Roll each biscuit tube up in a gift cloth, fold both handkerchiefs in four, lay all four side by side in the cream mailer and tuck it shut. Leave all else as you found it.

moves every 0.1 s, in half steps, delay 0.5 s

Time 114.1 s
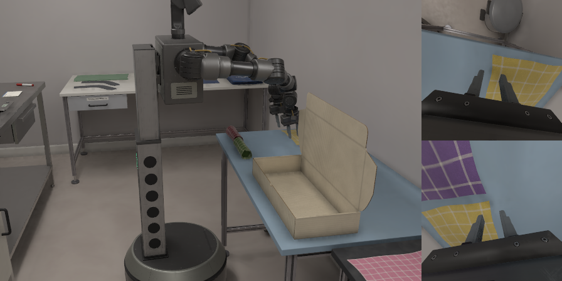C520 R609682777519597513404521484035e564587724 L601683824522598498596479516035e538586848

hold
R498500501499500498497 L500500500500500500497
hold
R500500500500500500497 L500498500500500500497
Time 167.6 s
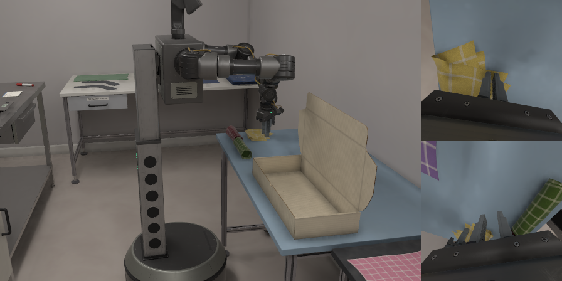C520 R566668757503599515429512431025e572575692 L573689803500600500516500401013e541581839

L500508500
L500508500
hold
hold
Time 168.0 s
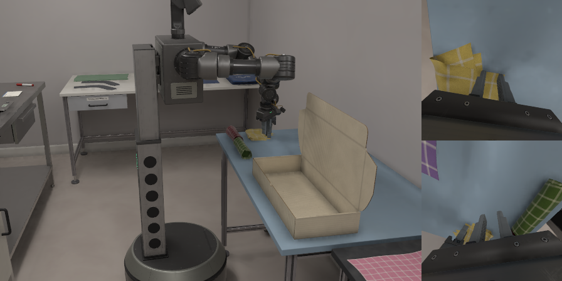C520 R566668757503599515429512431025e572574692 L575689802500600501516501401025e542581837

hold
L500508500500500500496
hold
hold
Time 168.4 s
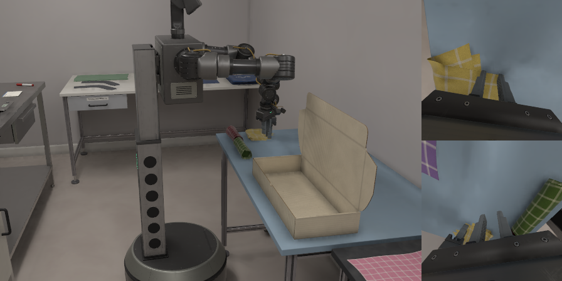C520 R566667757503599515429512431025e572574692 L575690801500600501516501401025e542582836

hold
L500508500498500501495
hold
hold
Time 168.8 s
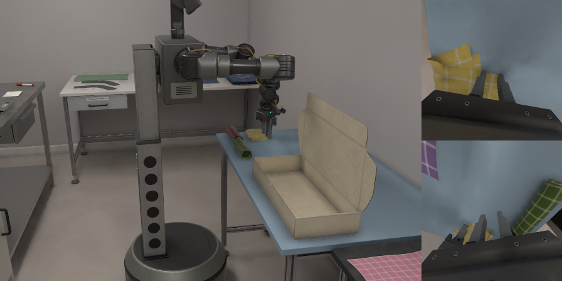C520 R566668757503599515429512431025e572575692 L575690801500600502516502401022e542582835

hold
L499508498499500498496
hold
hold
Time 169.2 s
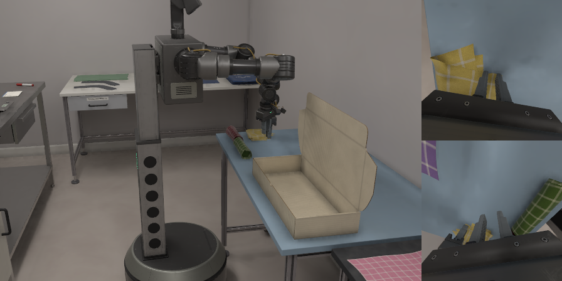C520 R566668757503599515429512431025e572575692 L575690801499600502516502401017e542582835

L500508500498500501500
L499508498498500501496
hold
L499508498500500500497
hold
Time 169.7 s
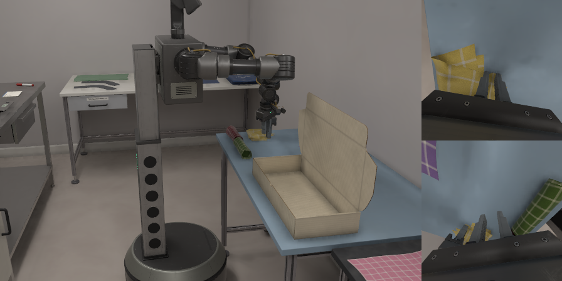C520 R566668757503599515429512431025e572575692 L575690801500600502516502401014e542582835

hold
L499508498497500499500
L499508498497500499495
hold
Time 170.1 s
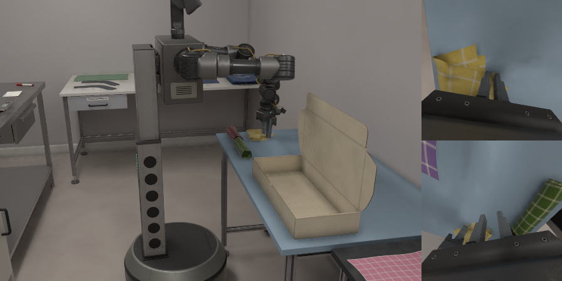C520 R566668757503599515429512431025e572575692 L575690801499600502516502401010e542582835

hold
hold
hold
hold
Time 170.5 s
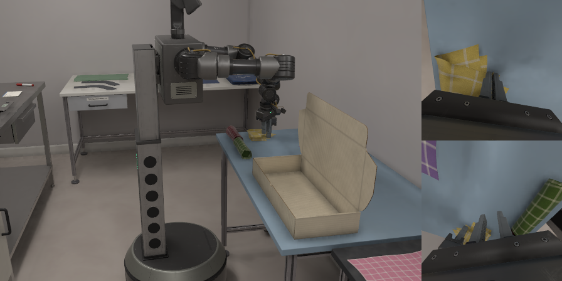C520 R566668757503599515429512431025e572575692 L575690801500600502516502401004e542582835

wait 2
R501500502500496500500 L500500500
R502502506498492501500 L498492501
R503502512497484499500e500492520 L495480504
R502504514497478497500e499490529 L490468507498498501500
R501504517495474498500 L486466508496490502500
R504502520496472500500 L484470509494482501500
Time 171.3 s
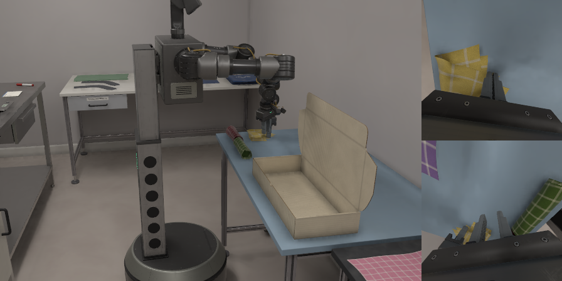C520 R566668757503599515429512431025e572575692 L575690801500600502516502401002e542582835

R502506521496470500500 L479484511490474502500
R504506520495470498500 L478490514488470503500
R504506520497472497500 L478492514488466503500
R504506520497472497500 L477492512488466503500
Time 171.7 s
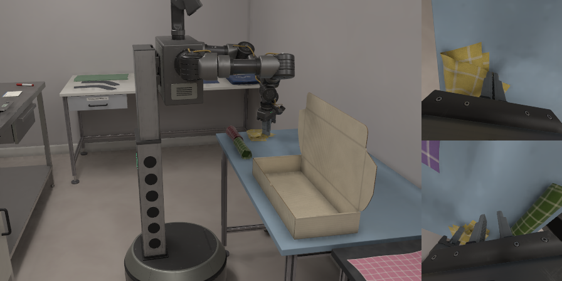C520 R566668759502599513438511423025e572574695 L574685802500600500518501402002e541580838

R504506520496470500500 L475492513488466503500
R504504520496470500500 L477492512488466503500
R504504520495472498500 L478492514488466503500e474502551
R502506521495472498500 L478492514488466503500
